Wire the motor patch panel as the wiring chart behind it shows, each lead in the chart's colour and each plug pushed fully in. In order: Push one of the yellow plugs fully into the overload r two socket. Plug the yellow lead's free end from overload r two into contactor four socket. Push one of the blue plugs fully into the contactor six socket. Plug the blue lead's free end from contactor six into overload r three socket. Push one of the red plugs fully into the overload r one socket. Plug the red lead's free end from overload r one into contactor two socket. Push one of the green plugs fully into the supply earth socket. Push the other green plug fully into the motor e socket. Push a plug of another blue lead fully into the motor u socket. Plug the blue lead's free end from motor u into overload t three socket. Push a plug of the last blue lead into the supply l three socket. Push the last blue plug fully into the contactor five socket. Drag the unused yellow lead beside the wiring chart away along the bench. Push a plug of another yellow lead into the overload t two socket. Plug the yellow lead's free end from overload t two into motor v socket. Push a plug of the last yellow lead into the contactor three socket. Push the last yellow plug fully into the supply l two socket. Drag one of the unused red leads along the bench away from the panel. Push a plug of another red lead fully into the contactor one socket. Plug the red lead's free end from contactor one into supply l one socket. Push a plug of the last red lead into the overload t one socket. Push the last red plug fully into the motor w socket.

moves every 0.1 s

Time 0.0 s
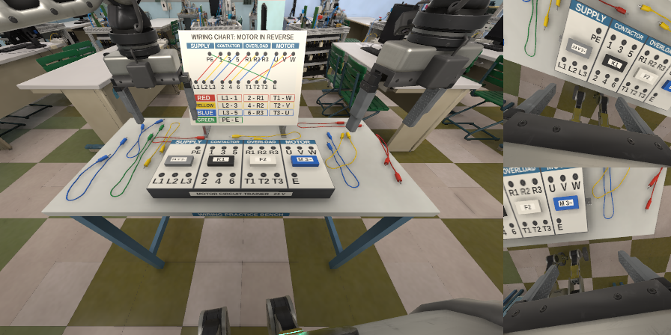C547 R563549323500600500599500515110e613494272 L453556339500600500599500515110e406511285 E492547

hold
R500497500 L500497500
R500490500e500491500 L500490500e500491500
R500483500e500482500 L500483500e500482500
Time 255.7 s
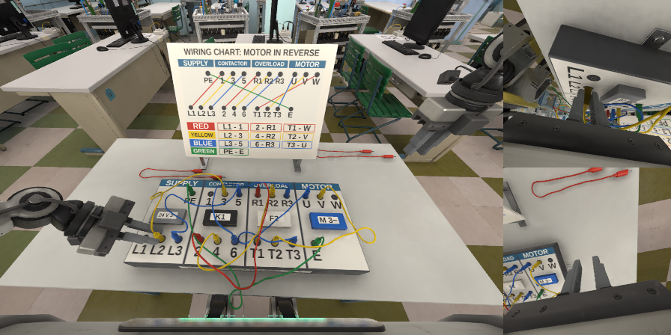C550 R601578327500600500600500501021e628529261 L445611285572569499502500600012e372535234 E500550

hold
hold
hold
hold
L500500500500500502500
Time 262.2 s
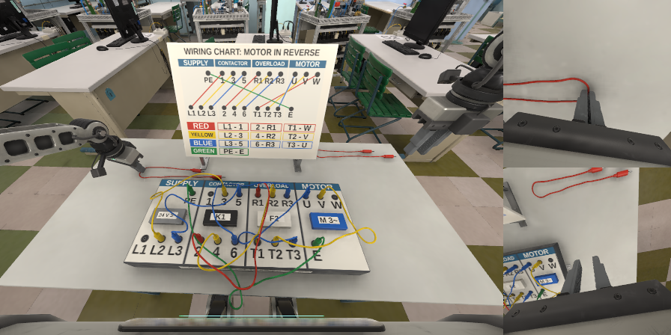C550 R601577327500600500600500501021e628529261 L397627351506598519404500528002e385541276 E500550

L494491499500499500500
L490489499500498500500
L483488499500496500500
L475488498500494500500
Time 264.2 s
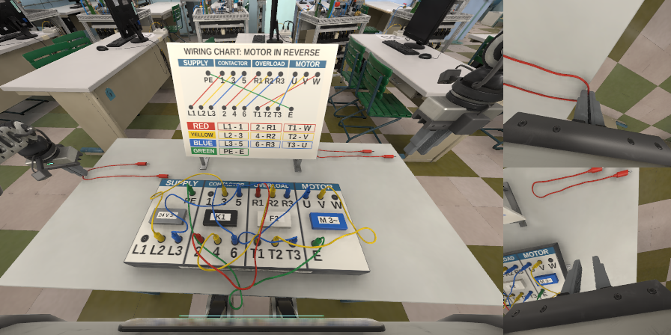C550 R601577327500600500600500501021e628529261 L346627346495598519403500476002e394552284 E500550

hold
hold
hold
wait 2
L500495501
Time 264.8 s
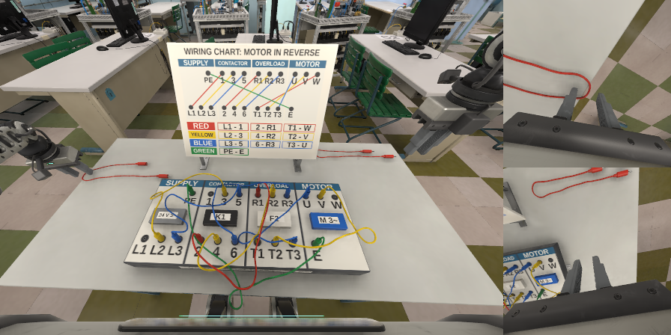C550 R601577327500600500600500501021e628529261 L346627346495598519403500476036e394552284 E500550

L500488501
L499477500
L499467499
L500457499
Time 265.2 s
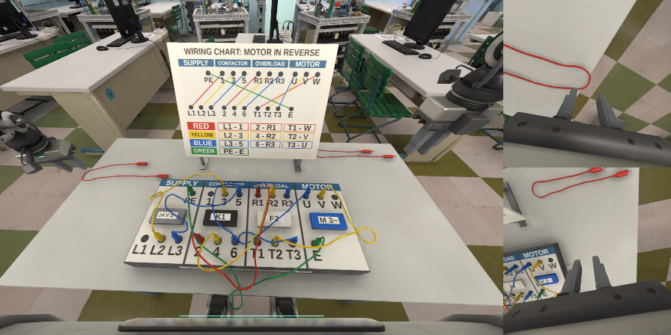C550 R601577327500600500600500501021e628529261 L345618347495598519403500476036e387545279 E500550

L500451500
L500453500
L501461500
L500474500
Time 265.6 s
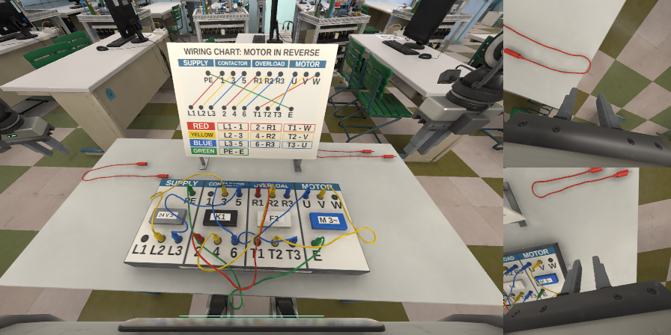C550 R601577327500600500600500501021e628529261 L345601347495598519403500476036e383535273 E500550

L500484500
L500493500
hold
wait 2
L500500500
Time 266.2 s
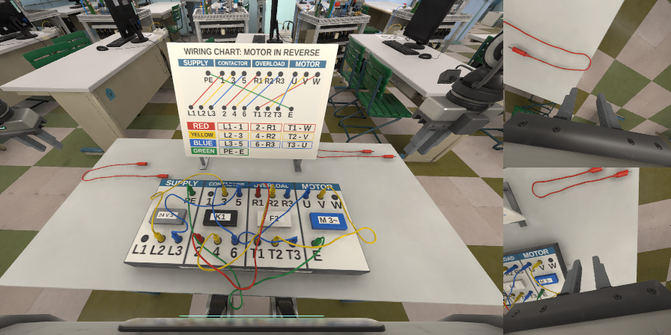C550 R601577327500600500600500501021e628529261 L346595346495598519403500476036e382533273 E500550

hold
hold
L503498500500503499485
Re500500499 L507495500500506498500e500494499
L515493500499512497500
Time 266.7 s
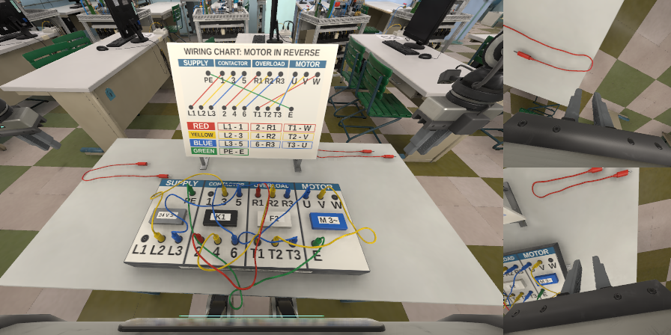C550 R601577327500600500600500501021e628529261 L348593346498598519402502482021e382532272 E500550

L523492499499518495500
L532493498499524492500
L539495498499528491500
L544497498501530490500
